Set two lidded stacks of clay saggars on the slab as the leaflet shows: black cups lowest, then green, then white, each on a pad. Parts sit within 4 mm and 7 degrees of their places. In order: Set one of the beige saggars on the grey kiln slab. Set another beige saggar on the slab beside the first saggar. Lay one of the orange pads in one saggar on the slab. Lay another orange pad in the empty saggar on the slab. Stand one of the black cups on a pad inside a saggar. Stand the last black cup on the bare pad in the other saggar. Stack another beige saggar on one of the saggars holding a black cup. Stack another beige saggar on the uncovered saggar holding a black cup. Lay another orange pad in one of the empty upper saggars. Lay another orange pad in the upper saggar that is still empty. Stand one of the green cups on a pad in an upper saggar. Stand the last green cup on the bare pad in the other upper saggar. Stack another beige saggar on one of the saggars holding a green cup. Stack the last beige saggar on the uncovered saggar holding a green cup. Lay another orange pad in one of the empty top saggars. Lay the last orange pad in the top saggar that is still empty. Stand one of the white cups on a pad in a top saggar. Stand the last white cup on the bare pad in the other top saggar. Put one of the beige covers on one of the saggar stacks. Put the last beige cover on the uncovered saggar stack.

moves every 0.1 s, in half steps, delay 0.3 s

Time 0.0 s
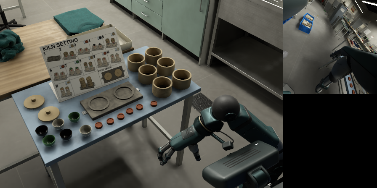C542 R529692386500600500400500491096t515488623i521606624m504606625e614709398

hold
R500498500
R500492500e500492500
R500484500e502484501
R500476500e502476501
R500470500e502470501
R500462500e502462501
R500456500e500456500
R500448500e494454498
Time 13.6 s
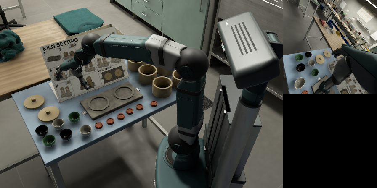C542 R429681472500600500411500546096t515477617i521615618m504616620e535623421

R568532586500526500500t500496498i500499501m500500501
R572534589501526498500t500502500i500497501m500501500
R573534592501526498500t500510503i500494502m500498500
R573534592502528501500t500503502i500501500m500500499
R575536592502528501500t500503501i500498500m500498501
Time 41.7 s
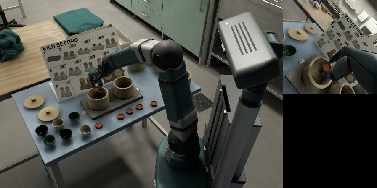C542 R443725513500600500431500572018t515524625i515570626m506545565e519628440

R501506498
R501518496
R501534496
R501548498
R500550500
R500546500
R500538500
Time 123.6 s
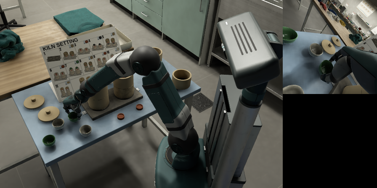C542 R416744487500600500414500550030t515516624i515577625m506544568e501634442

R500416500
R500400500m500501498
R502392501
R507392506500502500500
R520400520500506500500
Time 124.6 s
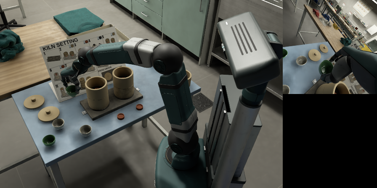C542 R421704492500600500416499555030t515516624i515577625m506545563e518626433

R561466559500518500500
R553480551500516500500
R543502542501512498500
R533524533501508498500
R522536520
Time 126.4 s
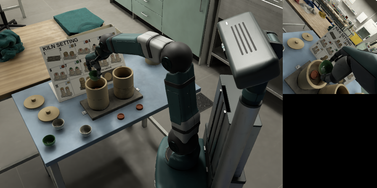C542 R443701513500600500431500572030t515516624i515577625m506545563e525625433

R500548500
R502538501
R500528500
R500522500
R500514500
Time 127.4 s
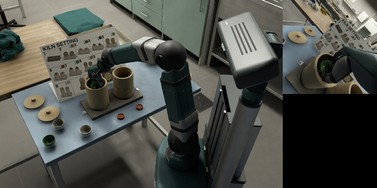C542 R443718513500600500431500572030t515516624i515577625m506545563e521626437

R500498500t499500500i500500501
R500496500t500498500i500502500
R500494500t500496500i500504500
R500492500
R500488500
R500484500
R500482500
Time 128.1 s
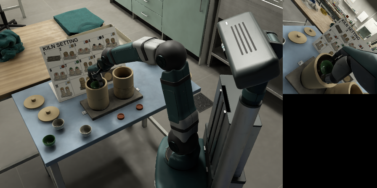C542 R443717513500600500431500572032t515514624i515579625m506545563e521626437

R500480500m500499504
R501474498t500495500i500506500m500500506
R497460495m500500507
R490446489500498500500m500500506
R480452474500492500500m500499505
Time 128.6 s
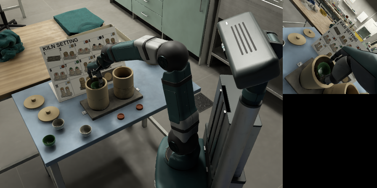C542 R443713513500600500431500572036t515511624i515581625m506544564e522626436

R468472458500488500500m500499504
R452498438500484500500
R439518424500480500500
R434530414500476500500
R431534409500476500500
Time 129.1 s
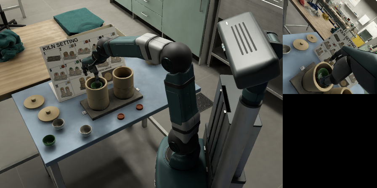C542 R438703506500600500426500568043t515506624i515587625m506543574e525625432

R429534409500476500500
R429534407500476500500
R427534406499476502500
R427534406499478502500
R427534406498478501500
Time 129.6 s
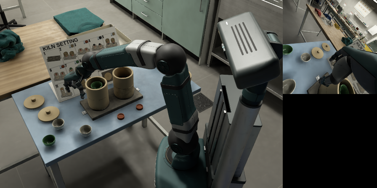C542 R422711485500600501414500551043t515506624i515587625m506543574e520626431

R429534407498478499500
R434536412500480500500
R440542420499482502500
R454552438499486502500
R470556457499492502500
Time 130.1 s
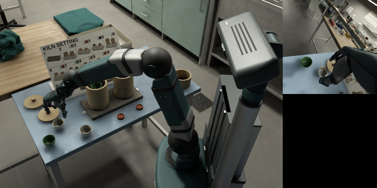C542 R406718464500600500406500534043t515506624i515587625m506543574e509628430

R483554477500496500500
R493546488500498500500
R497532495
R499520498
hold
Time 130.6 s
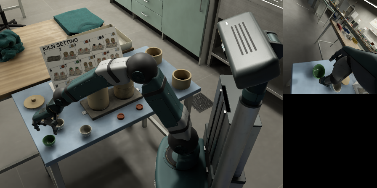C542 R395733451500600500403500523043t515506624i515587625m506543574e498633430

hold
hold
R502500501
hold
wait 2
R500508500
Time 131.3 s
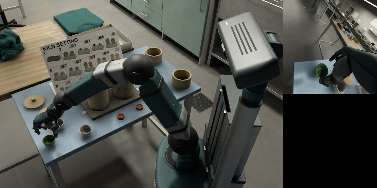C542 R395736450500600500403500523043t515506624i515587625m506543574e496635430

R498520499
R498532499
R498538499
R500530500
R500520500t500506500i500494500
R500510500t500512500i500488500
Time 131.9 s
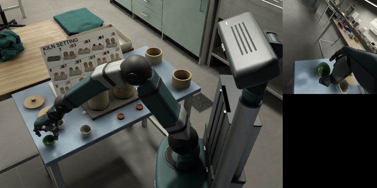C542 R395741450500600500403500523043t515506624i515587625m506543574e494636431

Ri500488500
R500502500t500510500i500488500
Rt501501500i501497500
Rt501506499i501493499m500500498
Rt501511499i502488498m500500497
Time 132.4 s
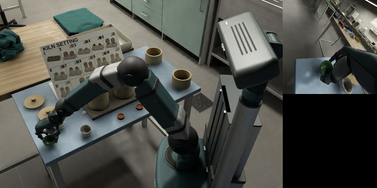C542 R395745450500600500403500523033t515513625i515579626m506543574e491637431

R500500500m500500497
Rt501515498i501486498m500500497
Rm500500497
R500496500m500500497
R500492500m500500497
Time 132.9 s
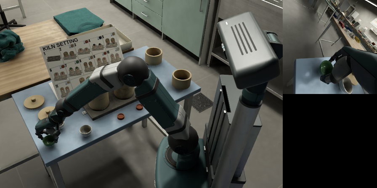C542 R395745450500600500403500523032t515513624i515577625m506543571e491637431

R500486500
R500478500m500500497
R500460500
R500438500m500500497
R500416500
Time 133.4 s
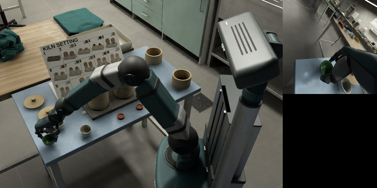C542 R395743450500600500403500523031t515514624i515578625m506543567e492637431

R502402501
R508402508500502500500m500501499
R520410520500504500500
R535428538500510500500
R552448555500514500500
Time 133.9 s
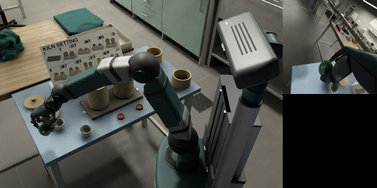C542 R395726450500600500403500523031t515514624i515578625m506543564e500632429

R565464569501518498500
R571472577501520498500
R576478582501522498500
R577478584500522500500
R577476584500522500500
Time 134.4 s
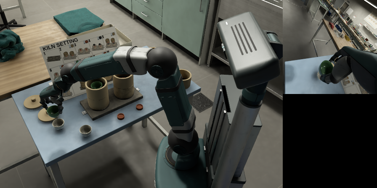C542 R405709461499600500405499532032t515514624i515578625m506544563e513627429

R577476584501524498500
R579478585501524498500
R579478585501524498500
R579478585500524500500
R577476584502526501500
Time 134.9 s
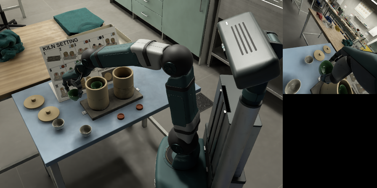C542 R424703481500600500414500551032t515514624i515578625m506544563e524625428

R578476587500526500500
R578476587501524498500
R579478585501524498500
R581478585501526498500
R579476585502526501500
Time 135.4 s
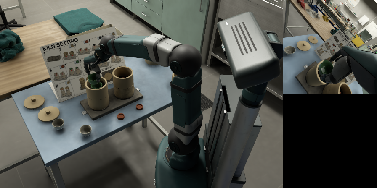C542 R445696504499600499429500570032t515514624i515578625m506544563e531624426

R578480583502524501500
R571486575501520498500
R563496566501518498500
R550516553500514500500
R538534537500510500500
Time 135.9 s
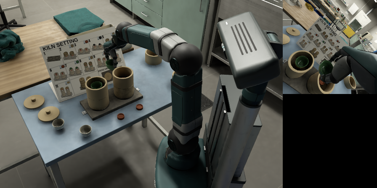C542 R464691524499600500446500584032t515514624i515578625m506544563e532624428

R523542523
R511540511502502501500
R505530505
R504518501500500500500
R502508501
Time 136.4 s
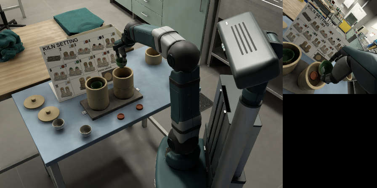C542 R473696533500600499454500589032t515514624i515578625m506544563e530625433

hold
hold
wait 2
R500508500
R500520500
R501536498
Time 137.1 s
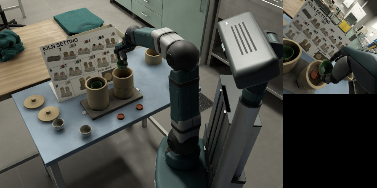C542 R474701534500600500454500589032t515514624i515578625m506544563e530625434

R501548498
R500550500
R500548500
R500538500
R500530500
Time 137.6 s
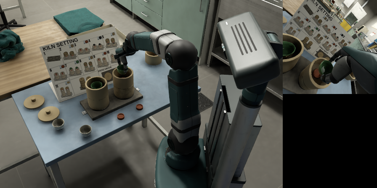C542 R474709534500600500454500589032t515514624i515578625m506544563e529625436

R500520500
R502514501
R502508501
R500502500
hold
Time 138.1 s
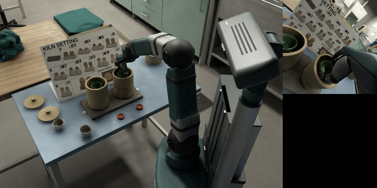C542 R474717534500600500454500589032t515514624i515578625m506544563e527626439

hold
Rt500511499i501489499
R500498500t500504500i500496500
R500496500t500499500i500501500
R500494500t500497500i500503500
R500492500
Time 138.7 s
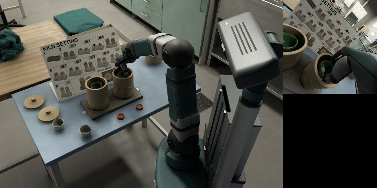C542 R474718534500600500454500589032t515514624i515578625m506544563e527626439

R500488500
R500486500m500500501
R500482500t500501500m500499505
R500480500m500498507
R500480500m500499507
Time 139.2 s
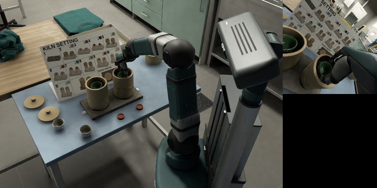C542 R474716534500600500454500589036t515511624i515581626m506544563e527626439

R500476500m500500506
R500470500m500501504
R500474500m500501503
R500484500
hold
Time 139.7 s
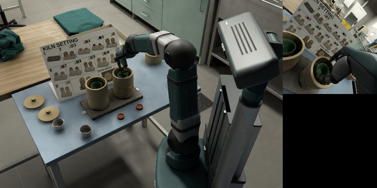C542 R474710534500600500454500589035t515512624i515581626m506543572e528625437

R500498500
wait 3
Rt500494501i501508499m500501505
Rt499479499i502523496m499512524
Rt500464492i504535490m498546540
Rt499461485i506540483m498577531
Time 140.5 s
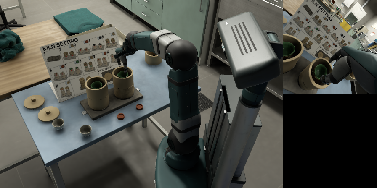C542 R474707534500600500454500589035t515512624i515581626m506544574e529625436

Rt500472485i504528485m499576510
Rt500484487i503516490
Rt501494494m500519493
Rt501497496
R500498500t501502502i500493505m500495505
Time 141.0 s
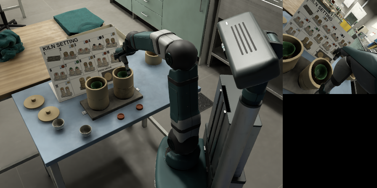C542 R474707534500600500454500589096t514471614i520624611m504611616e529625436

R502490501t500512509i500487510m500488510
R501480502i500487510m500488510
R506464510500502500500t500510507i500489508m500488508
R511456521500504500500t500506504i500495504m500494504
R522466541502508501500t500504502i500496502m500496502
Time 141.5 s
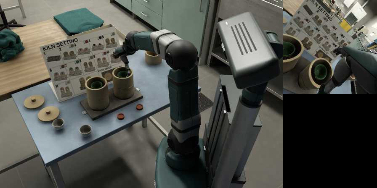C542 R474706534500600500454500589096t515467610i521624612m504625613e529625435

R531484562502512501500t500504502i500498501
R543504580500514500500t500497499i500497502m500498501
R548518591500516500500t500494497i500500501m500499501
R551524596502516501500t501500500i500501500m500501500
R554524599504516501500t500505502i500497501m500498501
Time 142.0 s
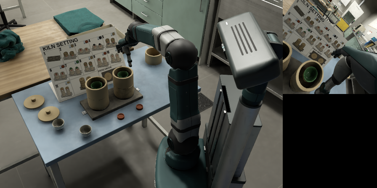C542 R478698542500600501459499591096t515480618i521613620m504614621e529626438

R555524597504514501500t500504502i500500499m500500499
R555524597502514501500t500501500i500498501m500499500
R555524597502514501500t500504501i500496501m500498500
R555524597502512501500t500501500i500501500m500501500
R555526597502512501500
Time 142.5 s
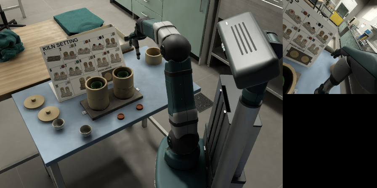C542 R491704566500600501472499596096t515480619i521611621m504612622e526632456

R553524597504512501500t500498500
R555524597504510501500
R553524597504510499500
R549530589502508501500
R543536580502508501500
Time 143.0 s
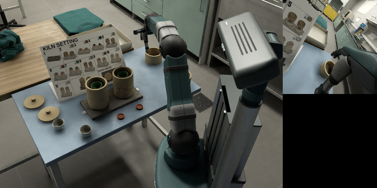C542 R504710591499600502484498599096t515482619i521612621m504613621e527645476

R532546558
R521552539502504501500
R511550520
R506542510
R501530502
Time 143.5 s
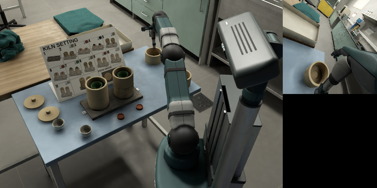C542 R515717611500600503491497600096t515481619i521613621m504613621e530666494

R500518500
hold
hold
hold
hold
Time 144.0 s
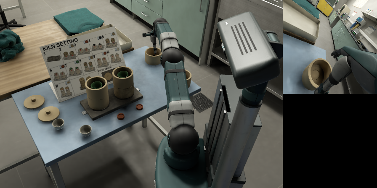C542 R517728615499600503492497600096t515481619i521613621m504613621e530671497

hold
R500508500
R500520500
R500536500
R499546502
R500548500
R500540500
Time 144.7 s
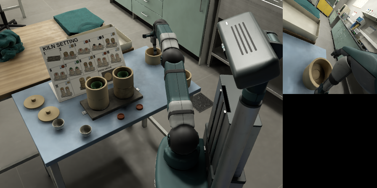C542 R517731615500600503492497600096t515481619i521613621m504613621e530672497

R500526500
R500518500t500504502i500494503m500494503
R500510500t500513505i500487505m500488504
Rt500508503
Rt500501500i500501500m500489502
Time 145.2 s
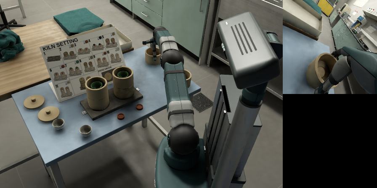C542 R517741615500600503492497600096t515481619i521613621m504613621e530674498

R500504500i500501500m500487501
Rt500510503i499493502m500497500
Rt500523505i499484504m500496500
Rt500533506i499479505m500493501
Rm500490501
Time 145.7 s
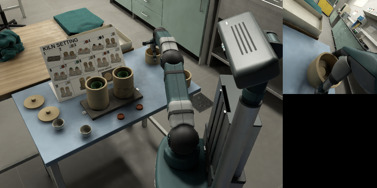C542 R517742616499600503492497600096t515482620i521610622m504601625e530675498

Rt500526504m501488501
Ri499479505
Ri499478505
R500502500
R500498500t500524503i498480505m500486501
R500490500
